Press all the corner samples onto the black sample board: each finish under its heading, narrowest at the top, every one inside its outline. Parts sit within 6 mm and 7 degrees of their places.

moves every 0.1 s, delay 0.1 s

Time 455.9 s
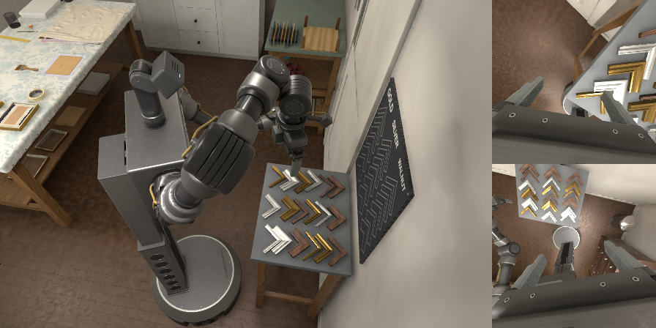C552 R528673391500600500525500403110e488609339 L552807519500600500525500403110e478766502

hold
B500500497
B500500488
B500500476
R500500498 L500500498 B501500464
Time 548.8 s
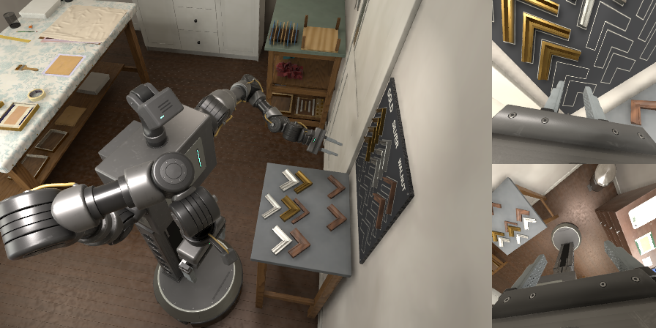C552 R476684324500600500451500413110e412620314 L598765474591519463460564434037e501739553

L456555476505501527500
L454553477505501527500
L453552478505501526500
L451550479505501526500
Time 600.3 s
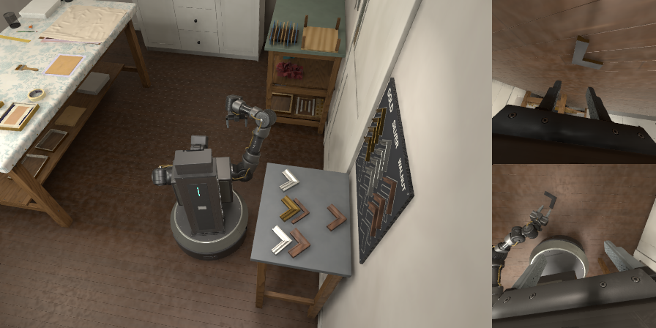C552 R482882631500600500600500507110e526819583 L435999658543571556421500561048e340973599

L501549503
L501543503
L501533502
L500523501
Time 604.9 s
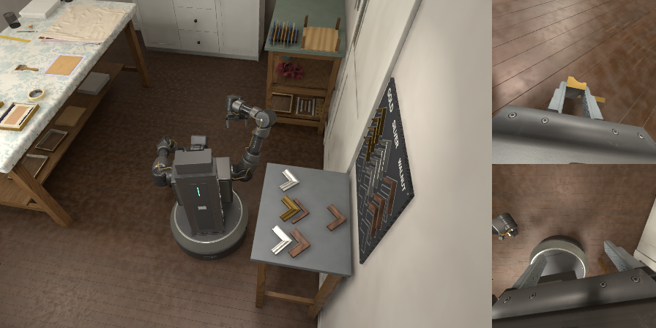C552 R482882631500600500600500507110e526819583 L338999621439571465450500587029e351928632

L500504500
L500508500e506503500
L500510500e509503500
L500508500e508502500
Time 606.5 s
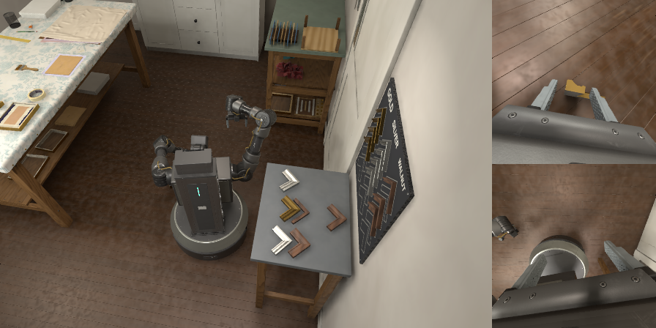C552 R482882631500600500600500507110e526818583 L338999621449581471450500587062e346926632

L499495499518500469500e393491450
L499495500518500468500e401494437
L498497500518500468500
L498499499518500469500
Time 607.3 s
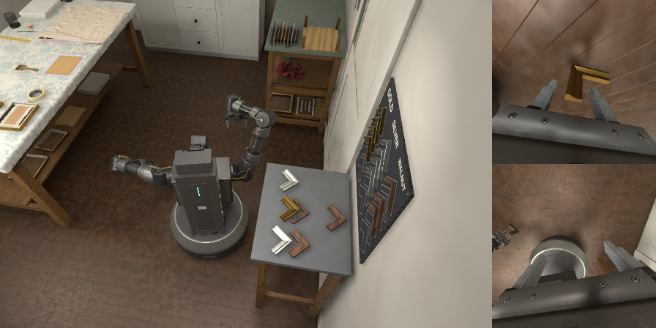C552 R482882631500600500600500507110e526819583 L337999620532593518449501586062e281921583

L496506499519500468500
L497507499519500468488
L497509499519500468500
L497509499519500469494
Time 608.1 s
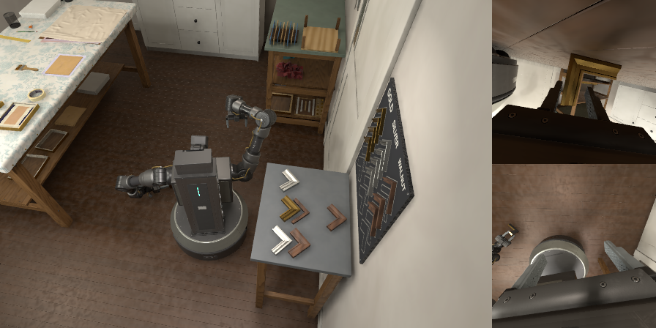C552 R482882631500600500600500507110e526819583 L335999620583528548450500587044e285950562

hold
hold
hold
L504503502
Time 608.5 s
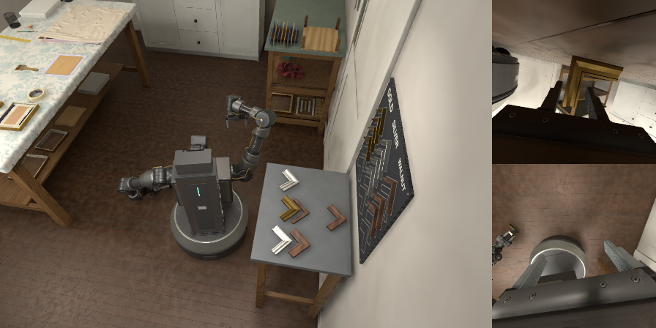C552 R482882631500600500600500507110e526819583 L335999620584526549450500586044e288955560

L508505504
L508504504
L506502503500500500460
L503501502500500500460
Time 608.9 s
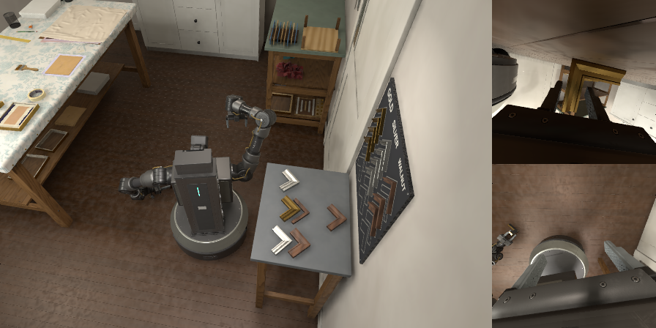C552 R482882631500600500600500507110e526819583 L338999621584526549450500586044e289956561

L501500501500500500460
L500500500500500500467
hold
hold
L500498500
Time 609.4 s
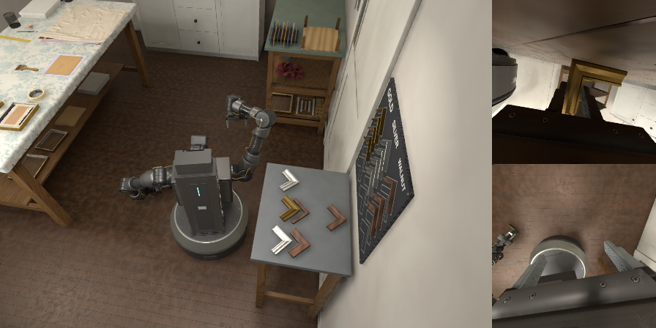C552 R482882631500600500600500507110e526819583 L338999621584526549450500586029e289956562

L500488500
L499475500
L496462502
L491454503499500499500
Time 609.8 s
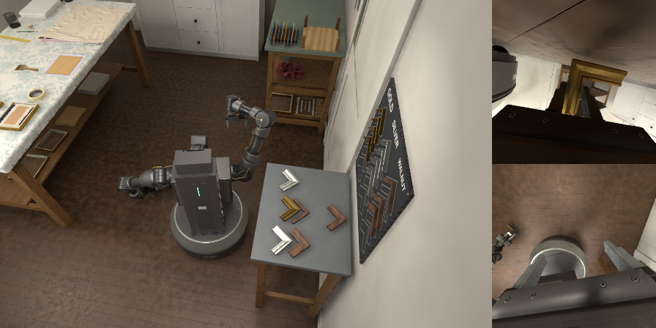C552 R482882631500600500600500507110e526819583 L338999621583526549450500586029e286951562

L483450506497498492500
L477450509495496484500
L477457511493494477500
L480466510492493473500
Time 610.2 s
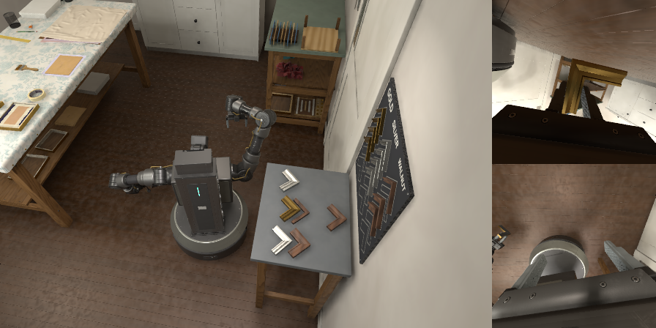C552 R482882631500600500600500507110e526819583 L332999624584519550447509585029e278938558

L483473508491492471500
L483477507491491471500
L483479507491491472500
L482481507491492472500
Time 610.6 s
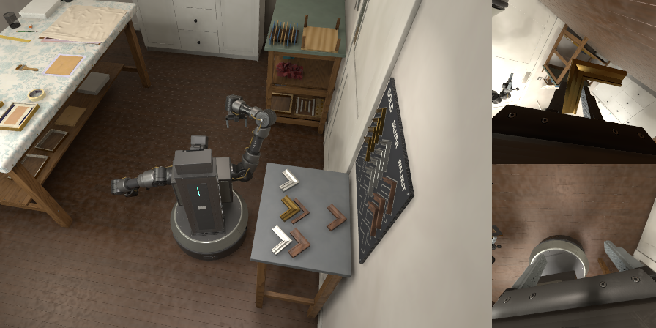C552 R482882631500600500600500507110e526819583 L324999628581494559448539576029e281947551

L482482507491492472500
L482483507491491471500e518526486
L482484507491491471500
L482485507491491472500
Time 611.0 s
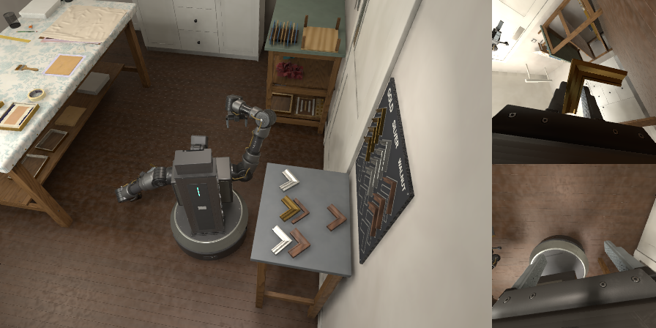C552 R482882631500600500600500507110e526819583 L317992631567473570461567563029e288959544

L482485507491492472500
L481485507491492473500
L481487507491492473500
L481487508491491472500
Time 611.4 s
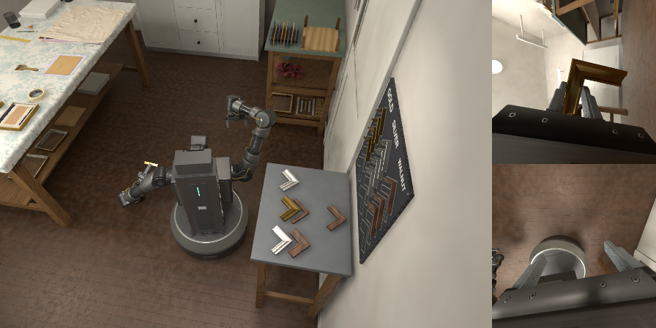C552 R482882631500600500600500507110e526819583 L309986634544460580486585550029e291963539

L481487508491491472500
L481488507491492473500
L480488507491492473500
L480489507491492472500
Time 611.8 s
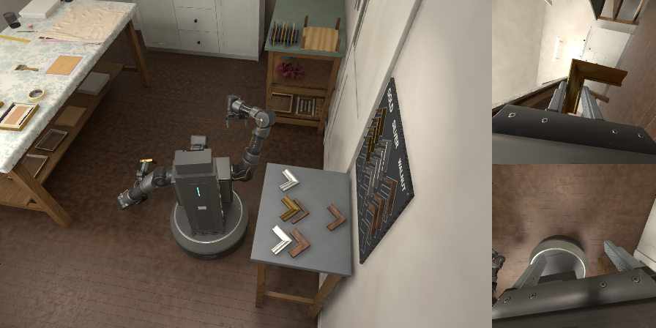C552 R482882631500600500600500507110e526819583 L301981637518459590516591538029e291961533

L479488507491492473500
L479488507491492473500
L477486508490492473500
L475482509491492474500e482472501
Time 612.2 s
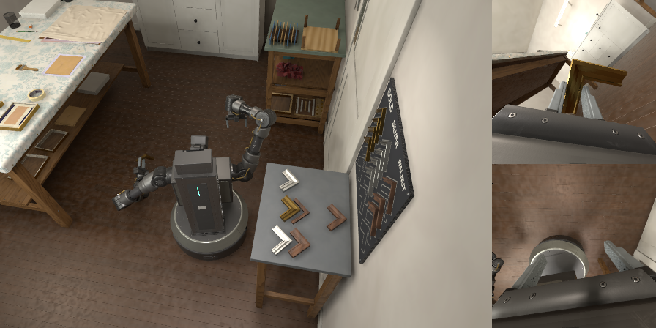C552 R482882631500600500600500507110e526819583 L293976640493469595547583531029e287956530

L476478509494495483500
L479477507497497492500
L487484504
hold
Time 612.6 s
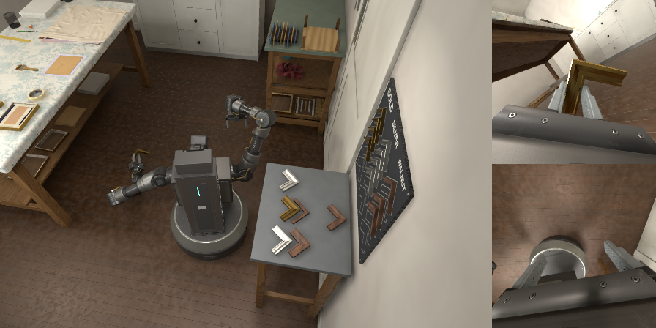C552 R482882631500600500600500507110e526819583 L282967643478482596565571528029e279943531

hold
hold
hold
R500499500 L500499500
R500497500e500497499 L500497500e500497500
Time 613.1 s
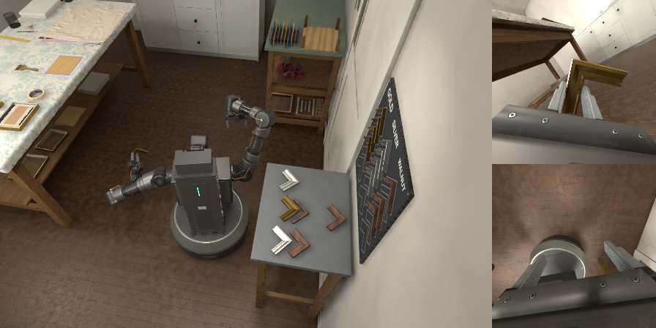C552 R482882631500600500600500507110e526819583 L282966644478482596565571528029e279943531

R500494500e500493500 L500493500e500493500
R501490500e501489500 L500489500e500490500
R500487500e501486500 L500486500e500487500
R500483500e500483500 L500484500e500484500
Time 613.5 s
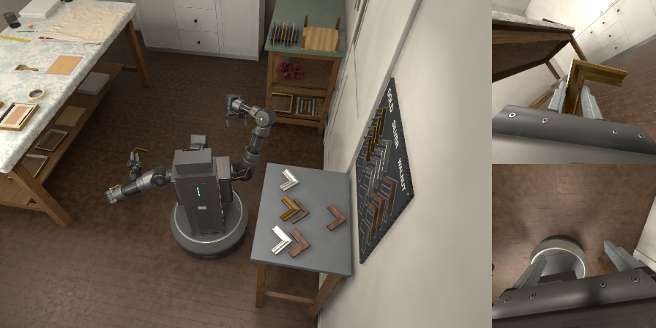C552 R482880631500600500600500507110e526816583 L282963644478482596565571528029e279940531

R500480500e500480500 L500481500e500481500
R500477500e500478500 L500477500e500478500
R500475500e498476499 L500474500e499475500
R500473500e497476498 L500473500e498474501
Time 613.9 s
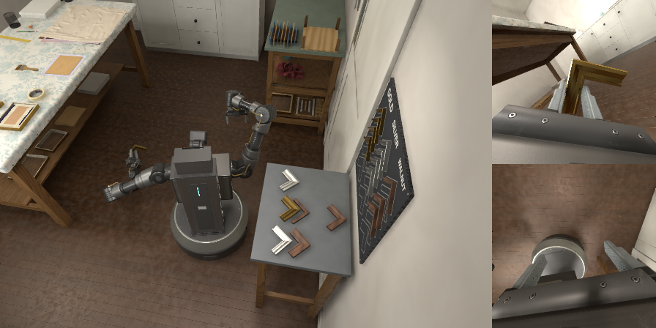C552 R482870631500600500600500507110e525805583 L282954644478482596565571528029e279930531

R500475500e498477498 L500475500e499476501
R501477500e499478499 L501476500e499477500
R501478500e500479500 L500477500e500478500
R500478500e500479500 L500477500e500478500
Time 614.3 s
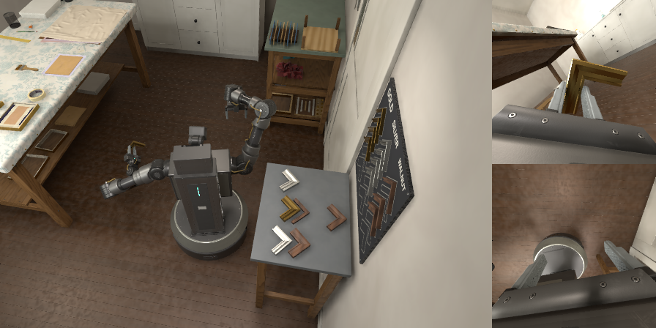C552 R482861631500600500600500507110e525798582 L282945644478482596565571528029e279922531

R500480500e501479501 L500480500e501480500
R500479500e501478501 L500479500e501480500
R500478500e501478500 L500478500e500479500
R500479500e500478500 L500478500e500478500
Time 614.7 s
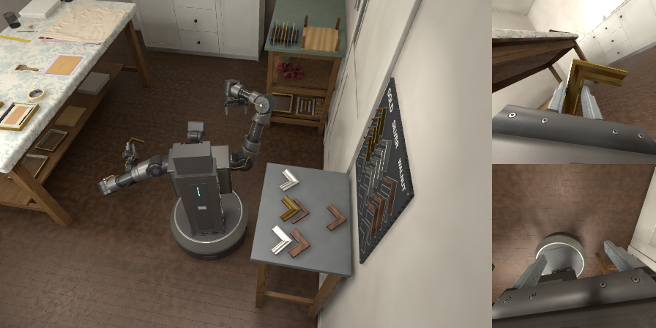C552 R482852631500600500600500507110e525789582 L282936644478482596565571528029e279913531

R500478500e500478500 L500478500e500478500
R500479500e501478500 L500478500e500479500
R500477500e500478500 L500477500e500478500
R501478500e500478500 L500478500e500479500
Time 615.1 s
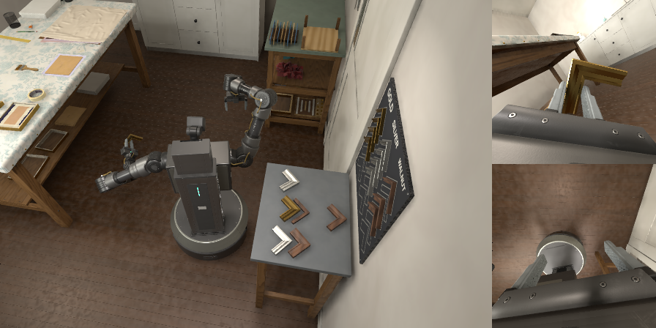C552 R482843631500600500600500507110e525780582 L282927644478482596565571528029e279904531

R500478500e501478500 L500478500e500479500
R500478499e500478500 L500477500e500478500
R500478499e500478500 L500478500e500478501
R500479500e500478500 L500479500e500478501
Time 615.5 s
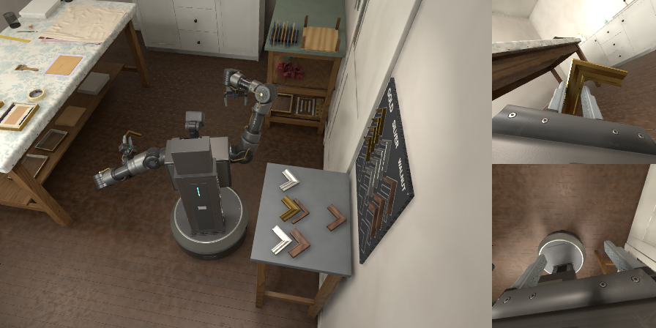C552 R482834631500600500600500507110e525771582 L282918644478482596565571528029e279895531

R500477500e500478500 L500477500e500478500
R501477500e500478500 L501477500e500478500
R501479500e500479500 L501478500e500479500
R500480500e500479500 L500480500e500480500
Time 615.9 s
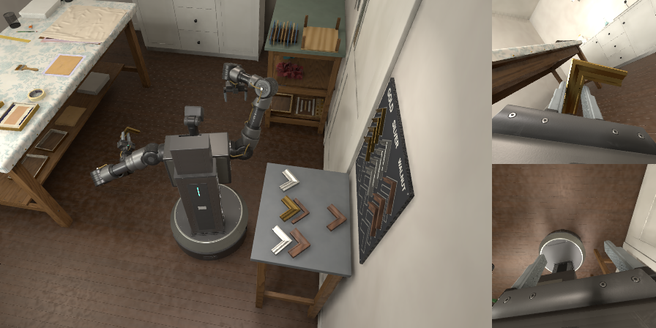C552 R482824631500600500600500507110e525762582 L282908644478482596565571528029e279885531

R500478500e499479500 L500478500e500478500
R500478500e500479500 L500478500e500479500
R500480500e501479501 L500479500e500480500
R500480500e501478500 L500479500e501479500
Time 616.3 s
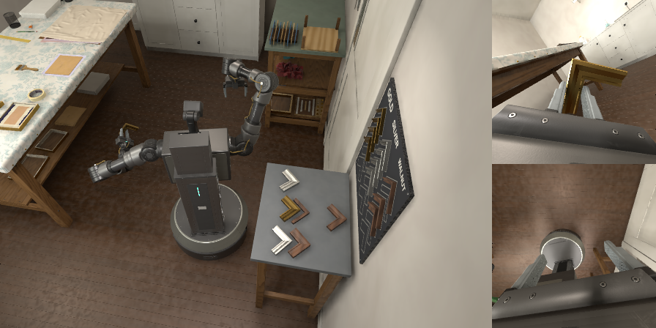C552 R482816631500600500600500507110e525753582 L282900644478482596565571528029e279877531

R500479500e500478500 L500478500e500478500
R500478500e500478500 L500478500e500478500
R500477500e500478500 L500477500e500478500
R500478500e500478500 L500478500e500478500
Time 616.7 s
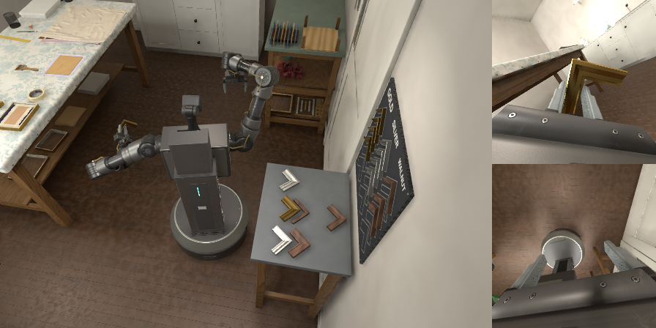C552 R482807631500600500600500507110e525744582 L282891644478482596565571528029e279868531

R500478500e500479500 L500479500e500479500
R501479500e500479500 L500479500e500479500
R500478500e500479500 L500478500e500478500
R500479500e500479500 L500478500e500479500
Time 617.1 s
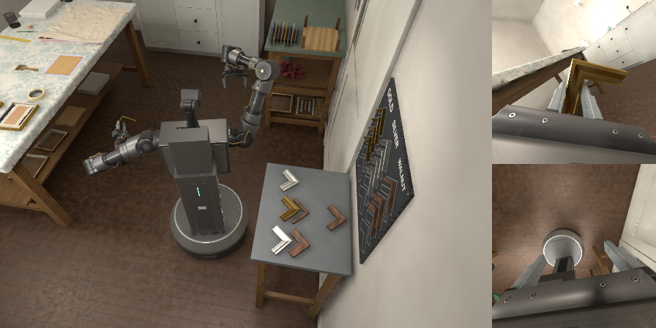C552 R482798631500600500600500507110e525735582 L282882644478482596565571528029e279859531

R500479500e500479500 L500478500e500479500
R501479500e500479500 L500479500e500479500
R500480500e502479501 L501480500e501480500
R500484499e504480503 L501483500e503483500
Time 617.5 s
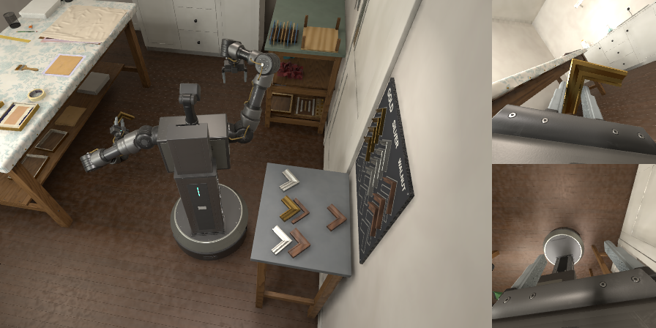C552 R482788631500600500600500507110e525724582 L282872644478482596565571528029e279848531

R500488499e504484502 L500487500e502487499
R501491500e502489501 L500491500e501490500
R500494500e500494500 L500495499
hold
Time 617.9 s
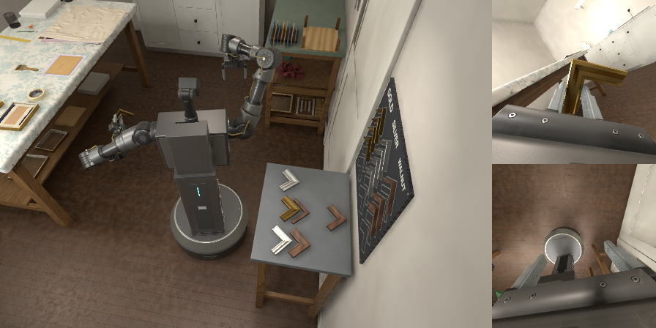C552 R482784631500600500600500507110e526720583 L282867644478482596565571528029e279844531

R500498500 L500499500
hold
R500499500
hold
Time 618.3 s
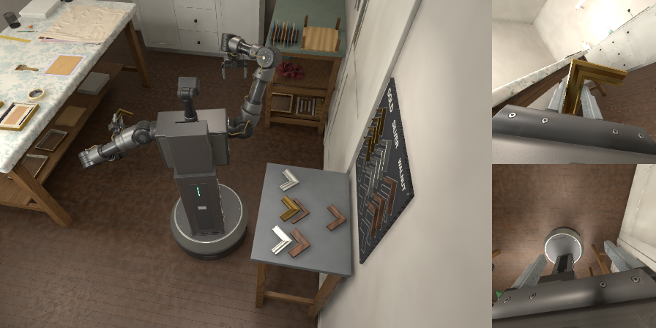C552 R482783631500600500600500507110e526719583 L282867644478482596565571528029e279844531

hold
R500499500 L500498500
R500496500e500497500 L500496500e500497500
R500493500e500493500 L500493500e500493500
R500489500e500489500 L500489500e500490500
R501486500e500486500 L500486500e500486500
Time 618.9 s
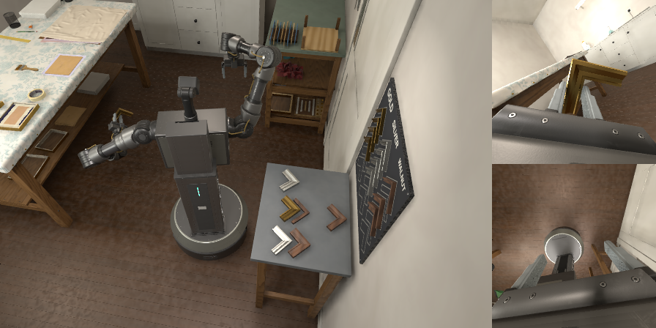C552 R482782631500600500600500507110e526718583 L282865644478482596565571528029e279842531

R501483500e501483500 L500483500e500483500
R500480500e500480500 L500480500e500480500
R500477499e499478499 L500476499e499477500
R500474499e497477498 L500473499e498475500
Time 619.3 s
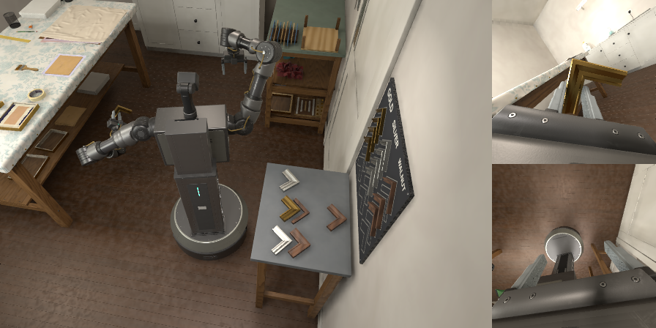C552 R482775631500600500600500507110e526711583 L282859644478482596565571528029e279835531

R500474500e497477498 L500474500e498475500
R500477500e499478500 L501477500e500478500
R500478500e500478500 L501477500e500479500
R501479500e500478500 L500478500e500479500
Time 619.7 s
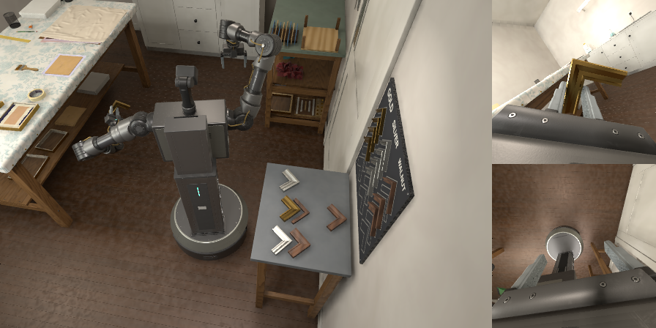C552 R482764631500600500600500507110e525702582 L282848644478482596565571528029e279825531

R501479500e500478500 L500478500e500479500
R500478500e500478500 L500478500e500478500
R500478500e500478500 L500478500e500478500
R500477500e499478500 L500477500e500477500
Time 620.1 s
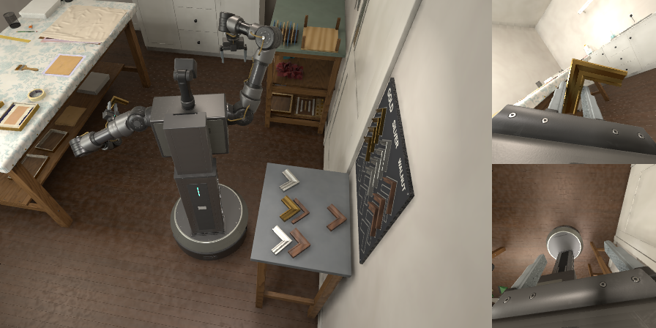C552 R482755631500600500600500507110e525693582 L282839644478482596565571528029e279816531

R500478500e500478500 L500478500e500478500
R500478500e500478500 L500477500e500478500
R501478500e501478500 L500478500e500479500
R501479500e501479501 L500479500e501479500
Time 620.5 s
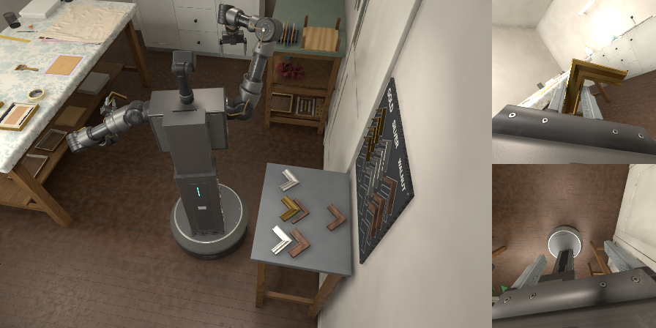C552 R482746631500600500600500507110e525683582 L282830644478482596565571528029e279807531

R500478500e500478500 L500478500e500479500
R500478500e500478500 L501477500e500478500
R500479500e500478500 L501478500e500478500
R500478499e500478500 L500478500e500478500
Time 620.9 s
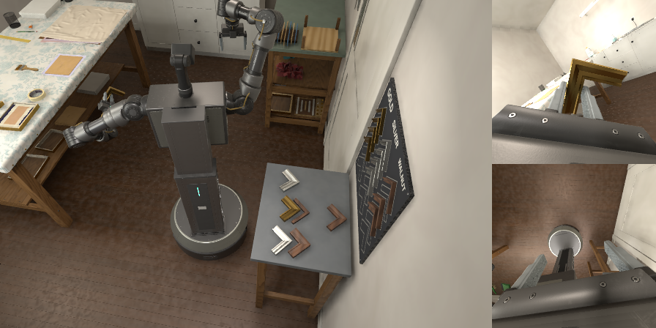C552 R482737631500600500600500507110e525674582 L282821644478482596565571528029e279798531

R501478500e500478500 L500478500e500478500
R500478500e500478500 L500478500e500478500
R500477500e500478500 L500477500e500478500
R500478500e500478500 L500478500e500478500
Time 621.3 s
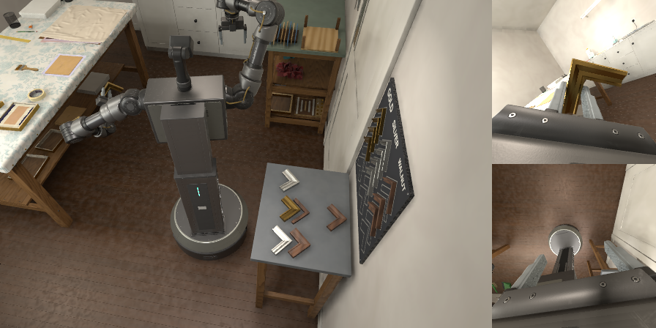C552 R482728631500600500600500507110e525665582 L282812644478482596565571528029e279789531

R500478500e500478500 L500477500e500478500
R500478500e500478500 L500478500e500478500
R501478500e500478500 L500478500e500478500
R501479500e501478500 L500479500e500479500
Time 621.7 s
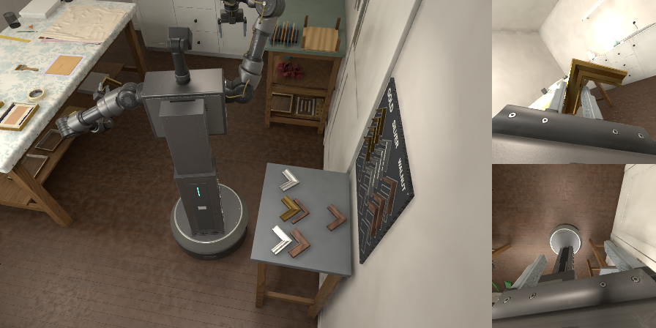C552 R482719631500600500600500507110e525656582 L282802644478482596565571528029e279780531

R500479499e501478500 L500478500e500479500
R500478499e500478500 L501478500e500478500
R500478500e500479500 L501478500e500478500
R500479500e500479501 L500478500e500479500
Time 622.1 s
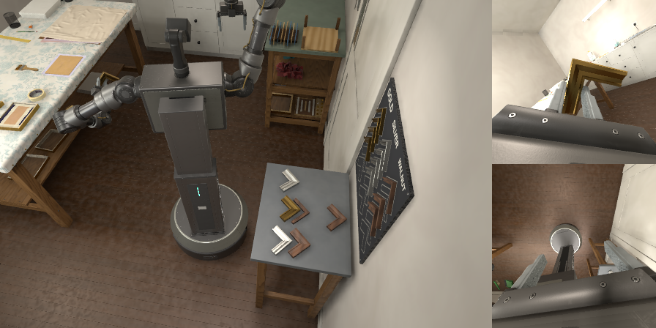C552 R482710631500600500600500507110e525647582 L282794644478482596565571528029e279771531

R500478500e500478500 L500478500e500478500
R501477500e500478500 L500477500e500478500
R501478500e500478500 L500478500e500478500
R500478500e500478500 L500478499e500478500
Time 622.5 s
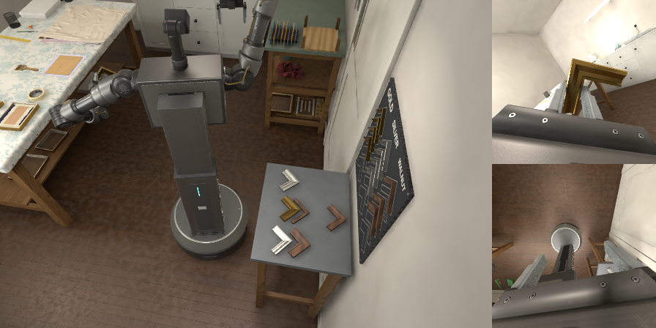C552 R482701631500600500600500507110e525638582 L282784644478482596565571528029e279762531

R500478500e500478500 L500477500e500478500
R500479500e500479500 L500478500e500479500
R500479500e500479500 L500479500e500480500
R500481500e502480501 L501481500e501481500
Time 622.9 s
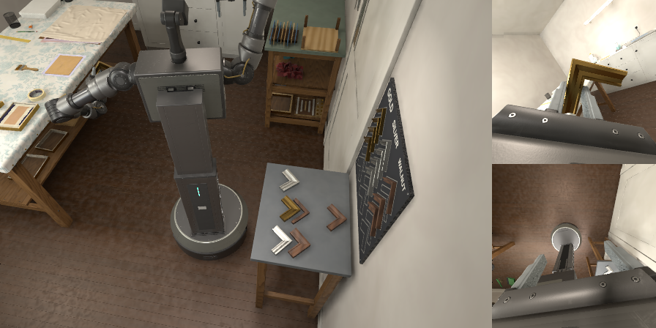C552 R482692631500600500600500507110e525629582 L282775644478482596565571528029e279753531

R500484500e504481503 L501484500e502484500
R501488500e504485502 L500488500e502487500
R501491500e502490501 L500491500e501491500
R500495500e500495500
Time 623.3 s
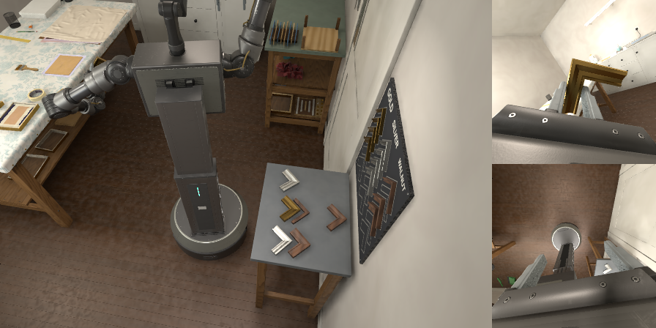C552 R482685631500600500600500507110e526621583 L282769644478482596565571528029e279745531

L500498499
hold
hold
hold
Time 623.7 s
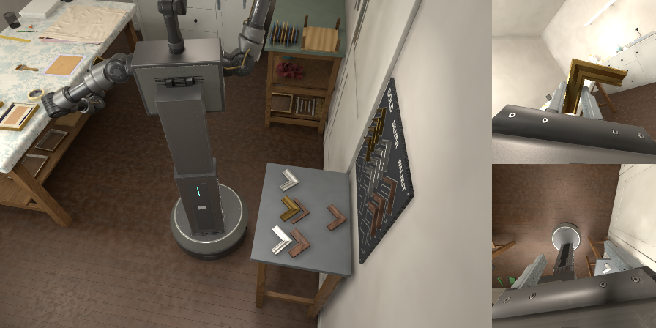C552 R482684631500600500600500507110e526620583 L282768644478482596565571528029e279744531

hold
B496500498
B489500495
B479500491
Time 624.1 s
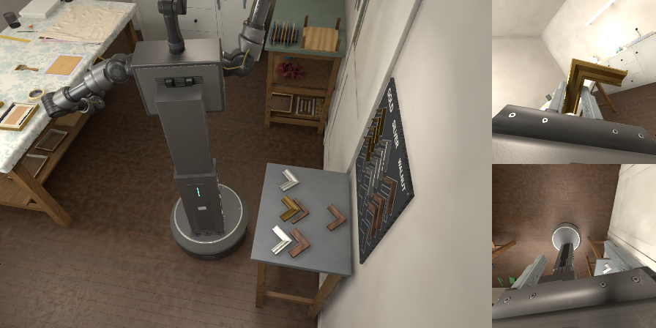C552 R482684630500600500600500507110e526620582 L282768644479482596565571527029e279744530

B470500487
B461501482
R501498494 L501497496 B453501479
L501498499 B446501477
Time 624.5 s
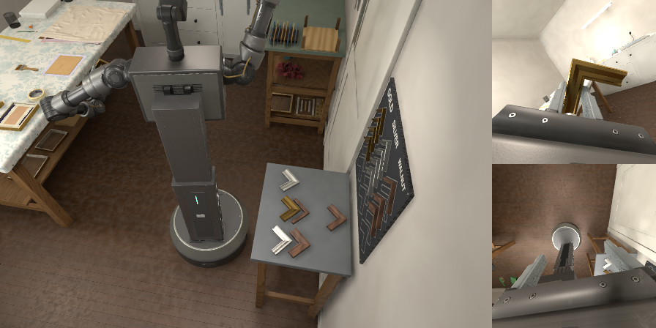C552 R487684613500600500600500502110e529620566 L288768636483482597566571525029e280744524

R501499498 B441501476
B437502472
L500499498 B434502471
B432502471
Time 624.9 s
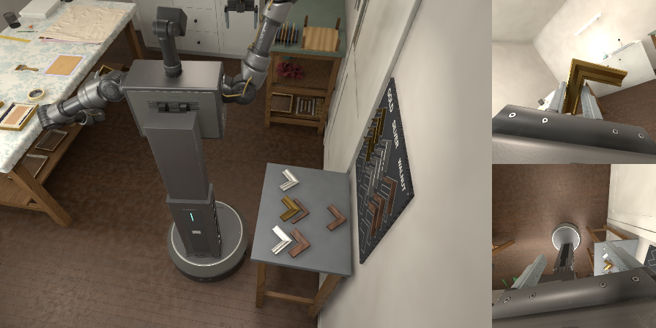C552 R495684582500600500600500494110e532620533 L298768621491482598568571519029e281745510

B432502472
B433502471
B435502473
B439502475
